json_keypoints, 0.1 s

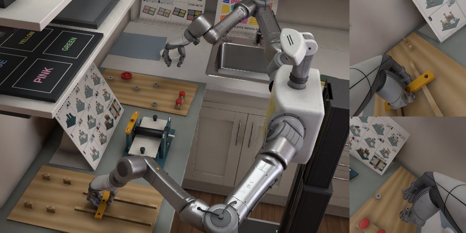R 570 -299 212, 0 0 -100, 100 1 0, 28, tips 15 29 134, 24 72 136, 7 72 135, -11 73 131. L 673 422 32, -1 0 -100, -100 2 1, 16, tips 16 -33 134, 24 -65 135, 6 -65 135, -11 -64 131. Base. Camera 282 1447 1235, 12 -79 -60, -98 -19 6
{"right": {"points": [570.0, -298.2, 331.9, 545.8, -298.7, 212.0, 593.4, -298.4, 211.9], "thumb": [15.0, 28.6, 134.1], "index": [24.5, 72.3, 135.8], "middle": [6.5, 72.4, 135.4], "ring": [-10.9, 72.9, 131.5]}, "left": {"points": [674.0, 422.6, 151.6, 655.0, 422.7, 31.7, 691.4, 422.0, 31.5], "thumb": [15.6, -32.6, 133.7], "index": [24.1, -65.3, 135.3], "middle": [6.4, -65.1, 135.0], "ring": [-11.1, -64.5, 131.2]}, "base": [0.0, 0.0, 0.000]}

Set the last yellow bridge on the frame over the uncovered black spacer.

{"right": {"points": [570.1, -298.4, 331.9, 545.7, -298.8, 212.0, 593.6, -298.6, 211.8], "thumb": [15.3, 28.6, 134.1], "middle": [6.5, 72.3, 135.3], "ring": [-10.9, 73.0, 131.5]}, "left": {"points": [673.8, 421.5, 169.4, 662.1, 421.6, 49.4, 683.9, 421.2, 49.3], "thumb": [18.2, -59.3, 124.1], "index": [22.4, -49.6, 129.2], "middle": [6.1, -57.4, 131.8], "ring": [-11.7, -61.0, 129.7]}, "base": [0.1, 0.0, 0.000]}
